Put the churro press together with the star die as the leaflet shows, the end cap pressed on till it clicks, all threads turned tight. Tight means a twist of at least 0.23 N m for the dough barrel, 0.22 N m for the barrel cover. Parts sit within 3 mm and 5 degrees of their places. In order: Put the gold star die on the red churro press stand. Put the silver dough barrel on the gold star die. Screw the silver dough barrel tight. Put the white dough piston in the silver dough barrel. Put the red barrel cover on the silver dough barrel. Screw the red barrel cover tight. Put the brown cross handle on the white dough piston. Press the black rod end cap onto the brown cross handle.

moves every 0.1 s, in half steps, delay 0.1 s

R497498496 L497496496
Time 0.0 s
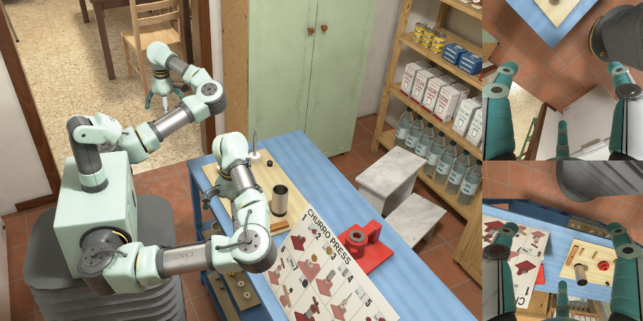C539 R490739482500600500484500599142t500418647i571541647m429541647e502699416 L426741621500600500517500401142t500582647i571459647m429459647e472696571

R497492496 L497492496
R497478496e500482500 L498478498e504486497
R498460498e500464500 L500460498e504468497
R498442498e500446500 L500440498e502448498
R498432498e498438500 L497430496e501440496
R497436496e498442500 L497434496e502444498
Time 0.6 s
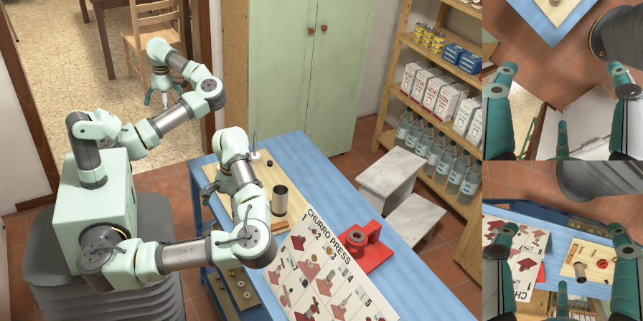C539 R490734482500600500484500599142t500418647i571541647m429541647e502694416 L426736621500600500517500401142t500582647i571459647m429459647e472691571

R497442496e500446500 L497442496e504450497
R497450496e502452500 L497450496e504456499
R500462498e504462499 L500460498e506466501
Le506480499
hold
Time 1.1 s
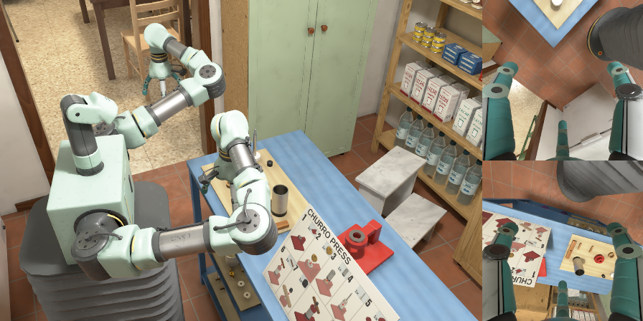C539 R490723482500600500484500599142t500418647i571541647m429541647e502682416 L426725620500600500517500401142t500582647i571459647m429459647e472680571

hold
R497496496
hold
hold
L497496496
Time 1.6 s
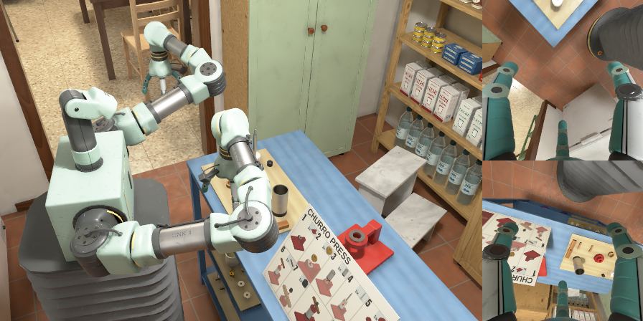C539 R490722482500600500484500599142t500418647i571541647m429541647e502681416 L426723621500600500517500401142t500582647i571459647m429459647e472678571

B501501504
B503503512
B506506523
B508509534
B510511544
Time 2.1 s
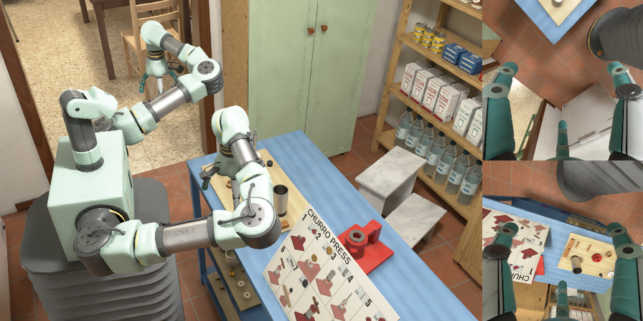C539 R490721486500600500481500598142t500418647i571541647m429541647e505681421 L422723622500600500520500402142t500582647i571459647m429459647e470678575

B513514553
B515516561
B516518568
B517520574
B518521579
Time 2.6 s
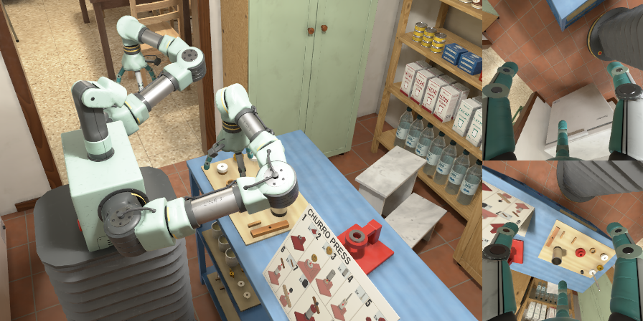C539 R491721515500600500461500592142t500418647i571541647m429541647e518681453 L397723634500600500539500408142t500582647i571459647m429459647e453678597

B518522581
B519522581
B519522580
B518521579
B517520575
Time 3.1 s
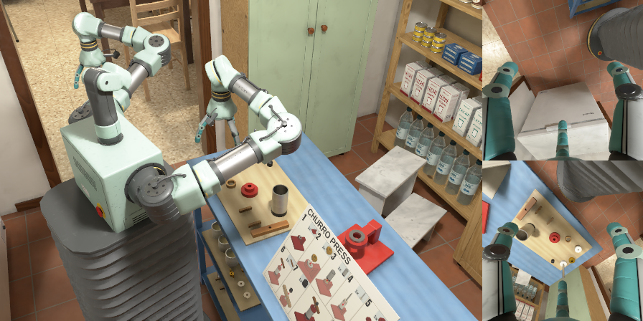C539 R481721555500600500436500577142t500418647i571541647m429541647e525681504 L356723641500600499565500424142t500582647i571459647m429459647e421678622

B516518569
B514516562
B513514554
B511512545
B508509535
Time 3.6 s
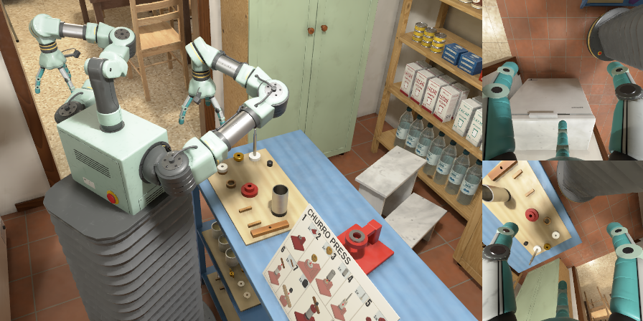C539 R464721584500600500419501559142t500418647i571541647m429541647e520681545 L322723638500600500581499442142t500582647i571459647m429459647e390678634

B506506524
B503503513
hold
hold
hold
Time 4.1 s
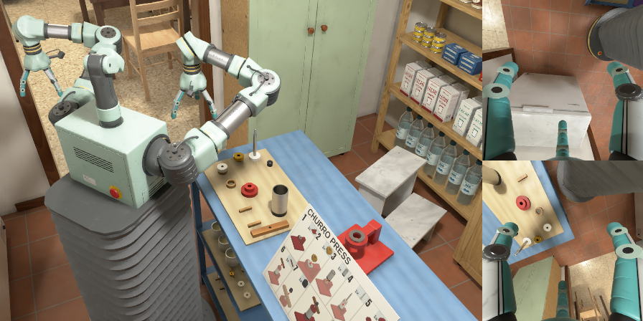C539 R457721593500600500415501552142t500418647i571541647m429541647e516681558 L311723635500600500586500448142t500582647i571459647m429459647e379678636

hold
hold
R508514507t500504500i497498500m503498500
R519532514t500512500i490494500m510494500
R540556526500496500500i490494500m510494500
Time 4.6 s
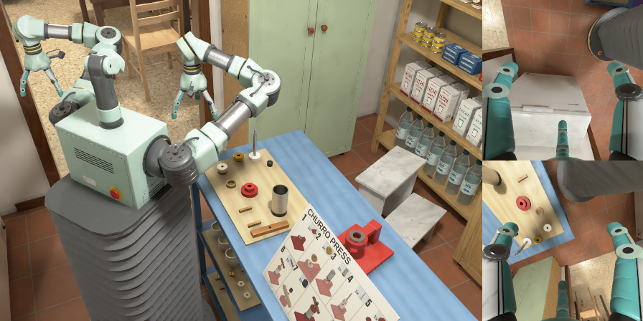C539 R458722593500600500415500552142t500419647i570540647m430540647e516681558 L311723635500600500585500448142t500582647i571459647m429459647e379678637

R555574540500494500500t500510500i491495500m509495500
R568586553500492500500t500507499i491495499m509495499
R574590560502492500500t500506500i491495500m509495500
R577590564502492500500t500505500i491495500m509495500
R577590564502490500500t500506500i490494500m510494500
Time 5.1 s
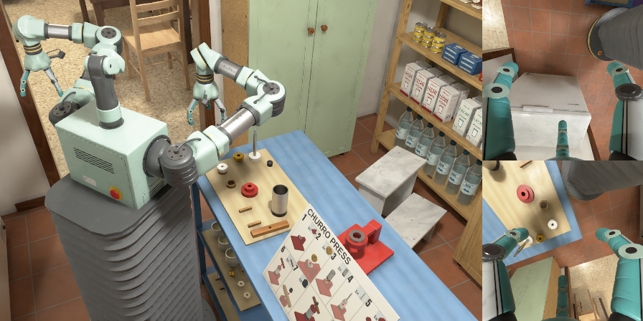C539 R469737602500600499413500549112t500435647i555532647m445532647e520690556 L312723634500600500585500448142t500582647i571459647m429459647e379678637

R576592562502490500500t500507500i490494500m510494500
R576596560502490500500t500508500i490494500m510494500
R573600556502492500500t500508500i490494500m510494500
R568604553502492500500t500508500i496498500m504498500
R559610547502492500500t500508500i496498500m504498500
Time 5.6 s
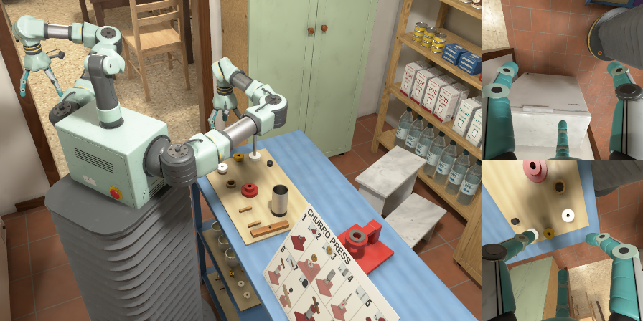C539 R483755614500600499410500543087t500444647i542524647m458524647e522701556 L311723635500600500585500448142t500582647i571459647m429459647e379678637

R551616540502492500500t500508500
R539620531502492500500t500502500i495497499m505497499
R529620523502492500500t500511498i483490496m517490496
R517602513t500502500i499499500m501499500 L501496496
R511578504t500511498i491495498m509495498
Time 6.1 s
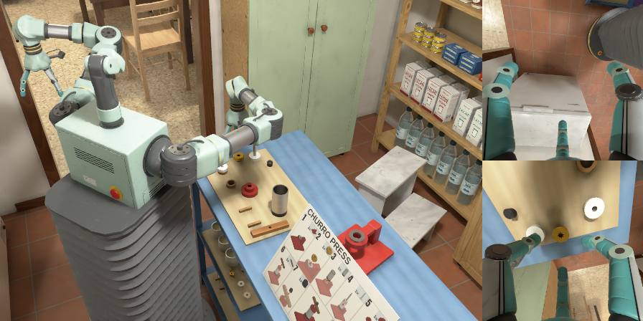C539 R495781624499600499407500537066t500454646i533519646m467519646e519716558 L311723635500600500585500448142t500582647i571459647m429459647e379678637

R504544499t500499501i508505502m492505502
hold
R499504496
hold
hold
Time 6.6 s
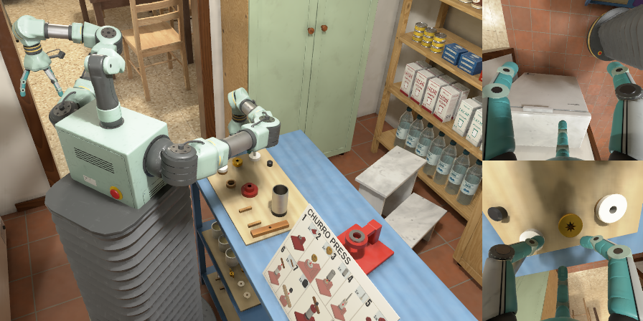C539 R496792625500600500407500536064t500459647i534520647m466520647e517722558 L311723634500600500585500448142t500582647i571459647m429459647e379678637

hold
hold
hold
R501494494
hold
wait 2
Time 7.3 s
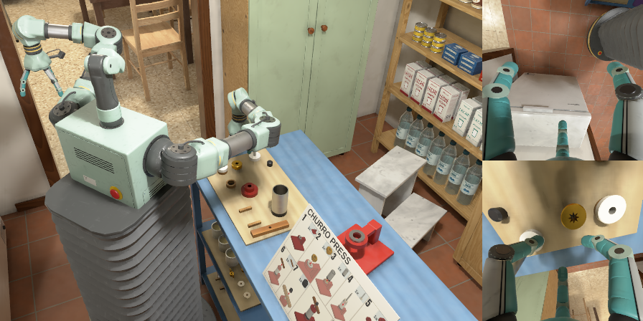C539 R496792625500600500407500536068t500458647i536521647m464521647e517722558 L311723635500600500585500448142t500582647i571459647m429459647e379678637

R499496484500494500500t500504500i497498500m503498500
R496494472500488500500t500505500i496497500m504497500
R495494464500476500500t500501500i498499500m502499500
R494494462500464500500t500507499i491495498m509494498
R493496465500456500500t500501500i499499500m501499500
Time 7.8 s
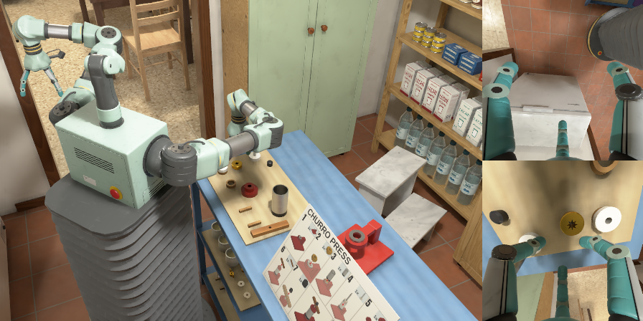C539 R495791621500600500404500528061t500461647i533519647m467519647e520722556 L311723635500600500585500448142t500582647i571459647m429459647e379678637

R493498465500454500500t500507499i493496498m507496498
R495500466500454500500t500499500i502501500m498502500
R495502468500454500500i502501500
R496508470500454500500m497502501
R494514473500454500500i502501501m498501501
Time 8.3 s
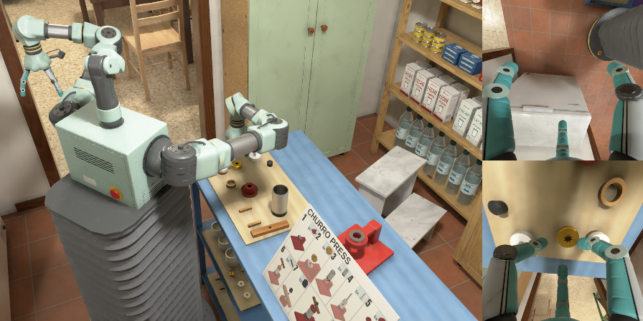C539 R494791615500600500400500499053t500465646i530517646m470517646e523720552 L311723635500600500585500448142t500582647i571459647m429459647e379678637

R496526478500458500500
R499534484500466500500
R500542490500478500500
R501540494
R499528496
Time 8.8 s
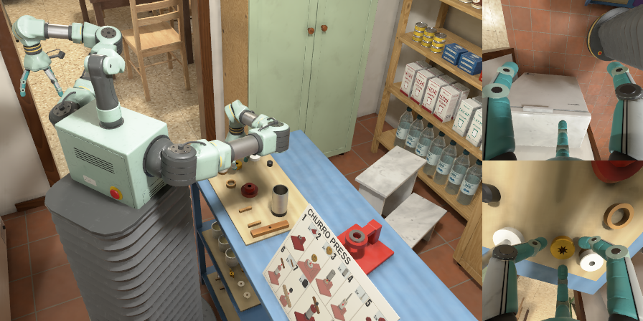C539 R493798611500600500404500471057t500464646i532518647m468518647e524722550 L311723634500600500585500448142t500582647i571459647m429459647e379678637

hold
hold
hold
hold
R502498498t500508500i492496500m507496500
Rt500502500i496498499m504498499
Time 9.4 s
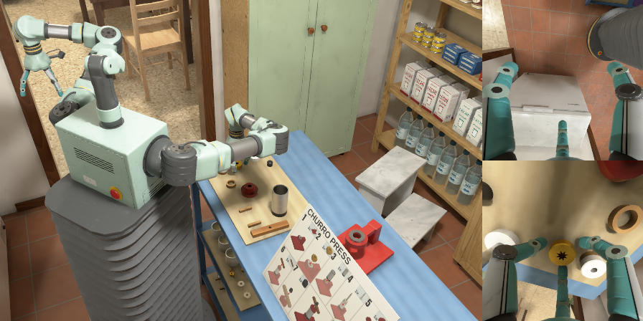C539 R493801611500600500405500470057t500464646i532518647m468518647e524724550 L311723634500600500585500448142t500582647i571459647m429459647e379678637

Rt500511497i485491495m515491495
Rt500504500i496497500m504497500
hold
Rt500502500i496499500m504498500
Rt500513495i482490491m518490491
Rt500523489i471484482m529484482
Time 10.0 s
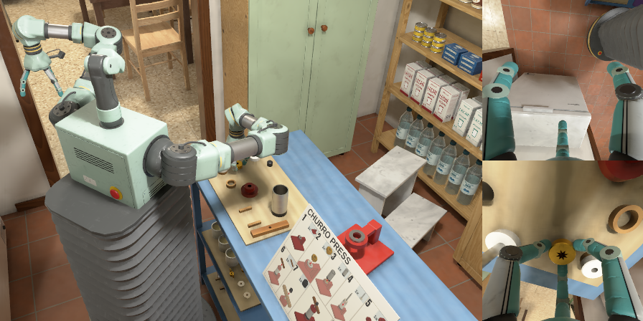C539 R493801611500600500405500470040t500471646i524513646m475514646e524724550 L311723634500600500585500448142t500582647i571459647m429459647e379678637

R499486496
R501466496t500521490i473485484m527485484
R514440489500498500500t500520491m526486485
R535418474500494500500
R560410455500490500500t500521491i473485483m527485484
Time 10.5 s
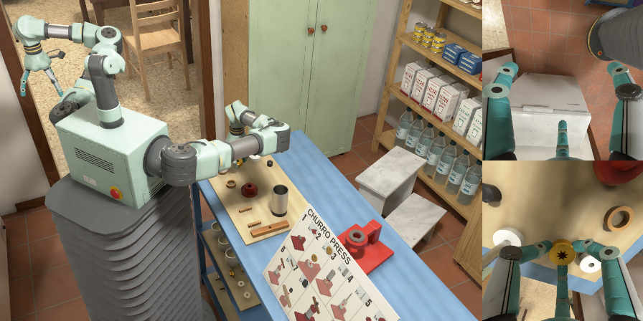C539 R494796611500600500405500470036t500473645i522512645m478513645e525722549 L312723635500600500585500448142t500582647i571459647m429459647e379678637

R583416436500484500500
R599432424500480500500
R605444417500478500500
R609454414500478500500
R608460410500478500500
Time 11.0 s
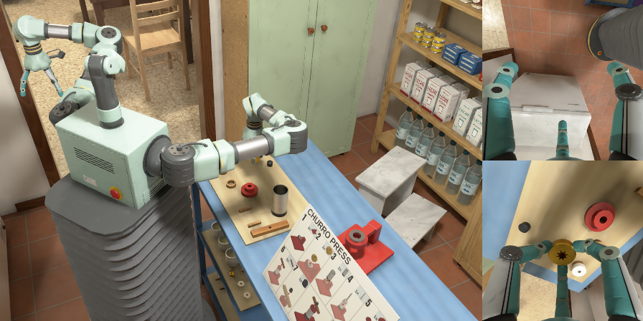C539 R512781597500600500409500458036t500473645i522513645m478512645e536710534 L312723634500600500585500448142t500582647i571459647m429459647e379678637

R607466408500478500500
R607468406500478500500
R607472406500476500500
R607474404500476500500t500520491i473485484m527486484
R604476403500478500500
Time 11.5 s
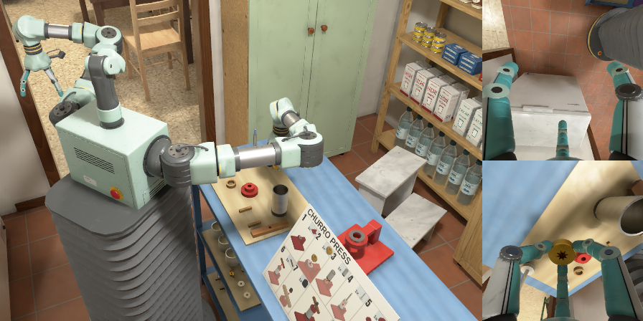C539 R533775580500600500416500445036t500473645i522513645m478512645e544704511 L312723634500600500585500448142t500582647i571459647m429459647e379678637

R604478401500478500500
R601480397498478500500
R599482396498478498500
R596482394500478498500
R594484393500478498500
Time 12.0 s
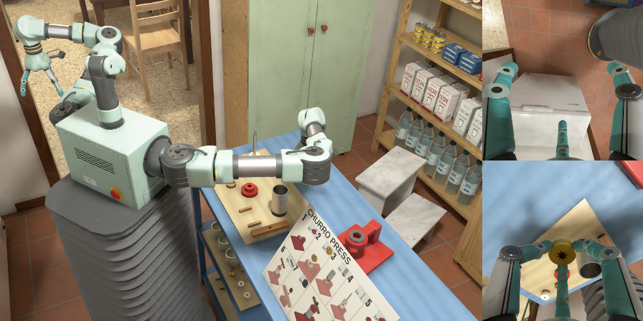C539 R556771557500600500427500431036t500473645i522513645m478513645e545701490 L312723634500600500585500448142t500582647i571459647m429459647e379678637

R592486391500476500500
R589488387500476500500
R584490384500476498500
R581490381500478498500
R575490378500478498500
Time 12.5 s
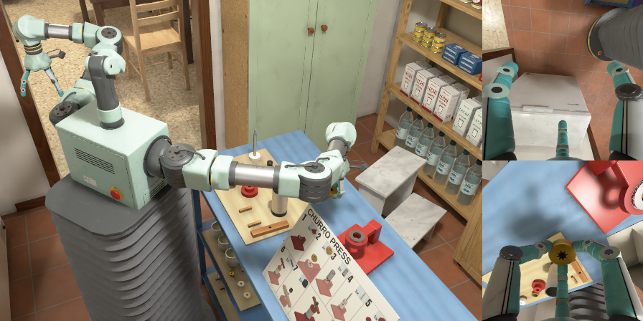C539 R576769534500600500440500420036t500473645i522513645m478513645e543702473 L312723634500600500585500448142t500582647i571459647m429459647e379678637

R568492374500478498500
R559494371500478500500
R548498369500480500500i473485483m528487484
R534498380500486498500
R520498400500492498500
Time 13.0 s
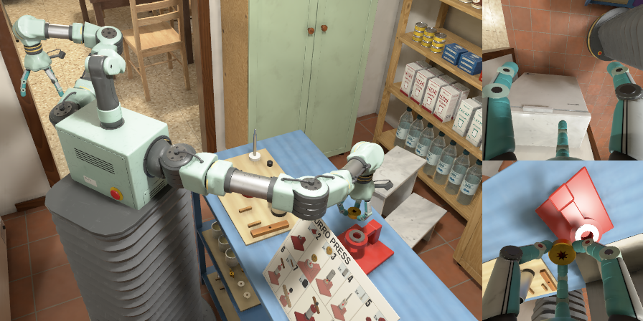C539 R589769508499600500452500412036t500473645i522512645m478513645e539703460 L312723634500600500585500448142t500582647i571459647m429459647e379678637

R508498433
R502496463
hold
hold
hold
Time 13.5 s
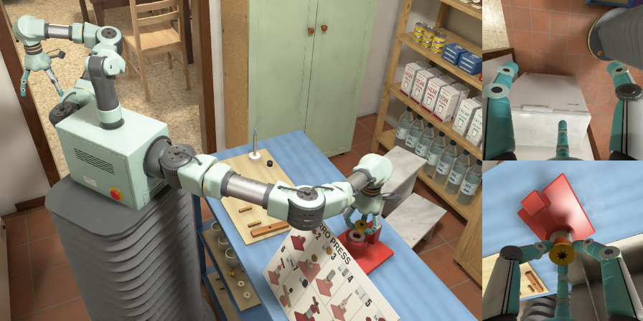C539 R591769497500600500455500411036t500473645i522512645m478513645e536705453 L312723634500600500585500448142t500582647i571459647m429459647e379678637

hold
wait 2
R494496501
hold
R494494501
hold
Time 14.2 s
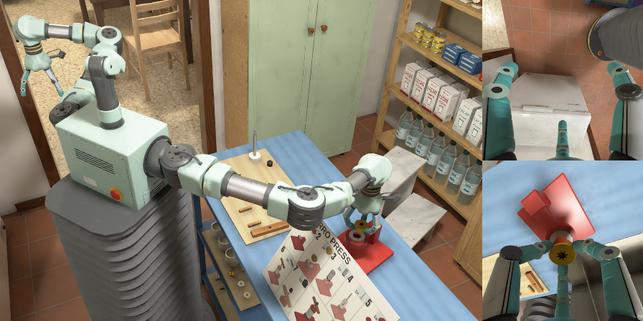C539 R591770497500600500454500411036t500473645i522512645m478513645e536705453 L312723634500600500585500448142t500582647i571459647m429459647e379678637

R496494501
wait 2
R492506502
R490516502
R490526500
R494530499
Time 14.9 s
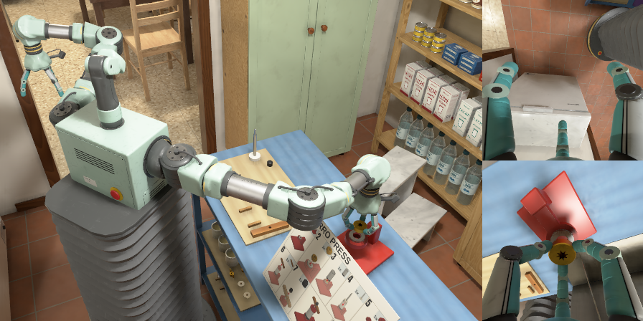C539 R591771497500600500455500411036t500473645i522512645m478513645e536705453 L312723634500600500585500448142t500582647i571459647m429459647e379678637

R496528499
R496524501
R496520499
R496518499
R498512498
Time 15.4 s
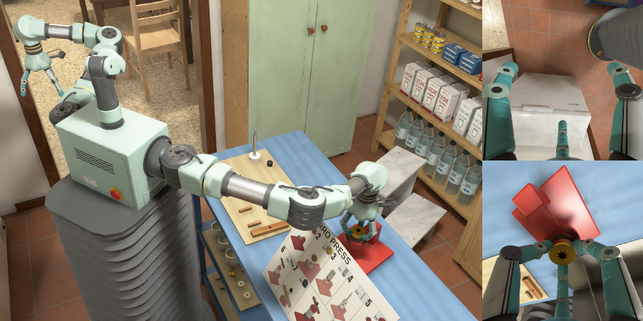C539 R590778497500600500455500411036t500473645i522512645m478513645e536705453 L312723634500600500585500448142t500582647i571459647m429459647e379678637

R498508498i472486483
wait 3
R498498500t500515494i478489488m521489489
Rt500505498i492496497m508496497
Rt500499500i501500500m499500500
R498496498t500498500i502501500m498501500
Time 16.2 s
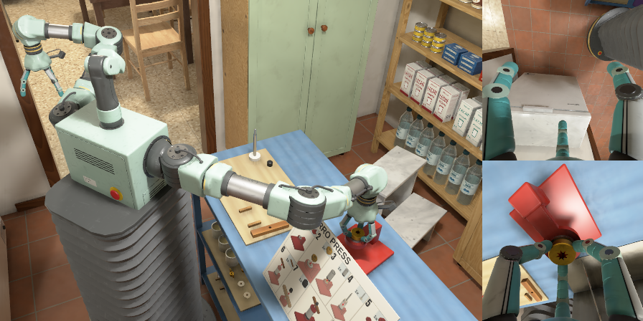C539 R590780497500600500454500411036t500473645i522513645m478513645e536706454 L312723634500600500585500448142t500582647i571459647m429459647e379678637

R498480498t500497500i503501500m498502500
R494460501t500496500i503502500m498502500
R482438512500494500500t500487501i512507501m489507501
R466430525500488500500t500482501i517510501m483509501
R441432549500476500500
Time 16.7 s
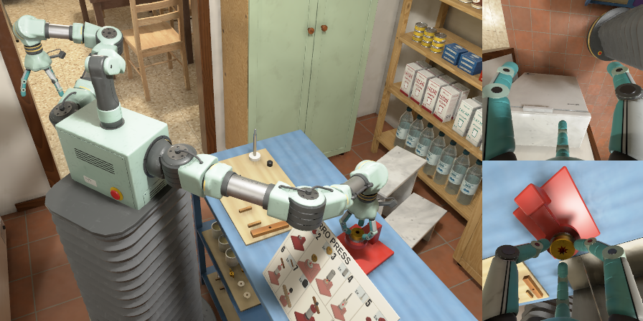C539 R590775498500600500455500411048t500466646i527515645m473516646e536705453 L312723634500600500585500448142t500582647i571459647m429459647e379678637

R418442568500468500500
R401454584500460500500
R394464592500456500500m498501500
R391474594500456500500
R391480592500456500500
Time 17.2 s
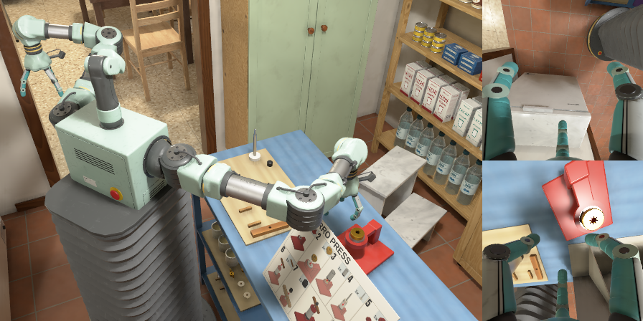C539 R574764512501600500476501403080t500452646i542524646m458524646e536704452 L312723634500600500585500448142t500582647i571459647m429459647e379678637

R391486592500456502500e523484552 Le502502500
R391492592500456502500e525480562
R391498594500456502500
R391504592500456500500
R394518590500458500500
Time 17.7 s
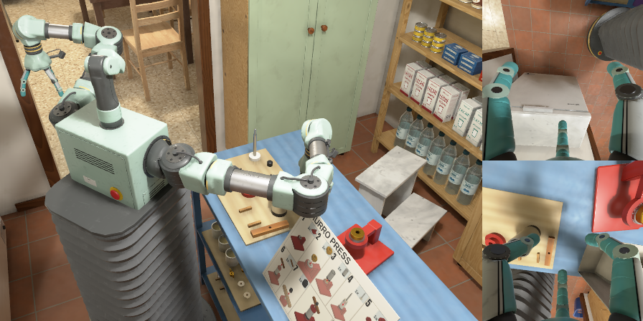C539 R552762532500600500508500400081t500452646i542524646m458524646e540701462 L312723634500600500585500448142t500582647i571459647m429459647e379678637

R401528584500460502500
R421540563500472502500
R447542542500484502500
R473532518
hold
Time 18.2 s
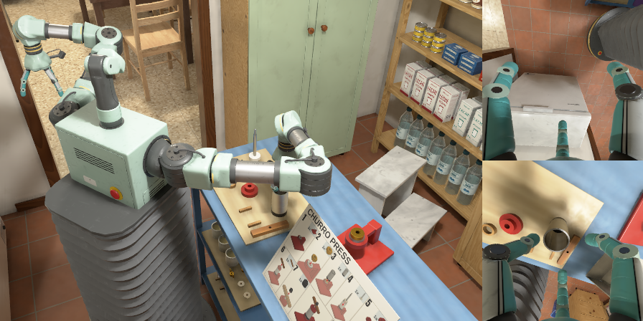C539 R534768548500600499532499405081t500451646i542524646m458524646e544700479 L312723635500600500585500448142t500582647i571459647m429459647e379678637

hold
R498498498
hold
hold
hold
hold
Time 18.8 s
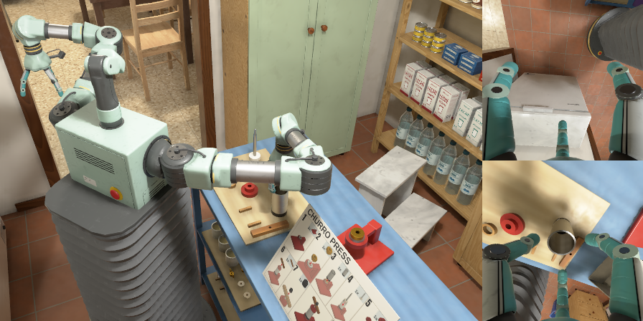C539 R533770549500600500533500406081t500451646i542524646m458524646e545701480 L312723634500600500586500448142t500582647i571459647m429459647e379678637

R502498498
hold
hold
hold
hold
R494516499t500505500i496498500m504498500
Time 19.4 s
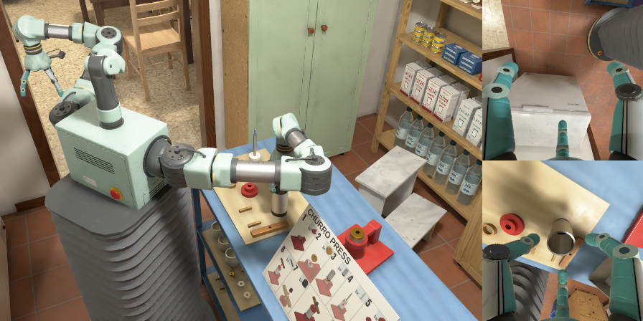C539 R533770549500600500533500406081t500451646i542524646m458524646e544701480 L312723634500600500585500448142t500582647i571459647m429459647e379678637

R492534500
R492560500t500505500i496498500m504498500
R494574501i497498500m503498500e504522518
R498570500t500508499i489494498m511494498e502520520
R498554498t500503500i497498500m504498500
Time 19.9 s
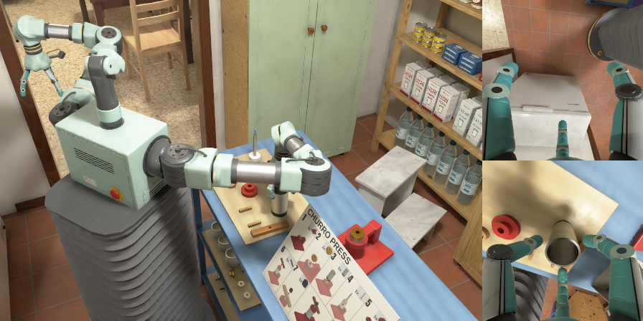C539 R532779549500600500533500406072t500457646i538522646m462522647e545704482 L312723634500600500585500448142t500582647i571459647m429459647e379678637

R498532498t500499500i501501500m500501500
Ri505503501
hold
hold
Rm499500500
hold
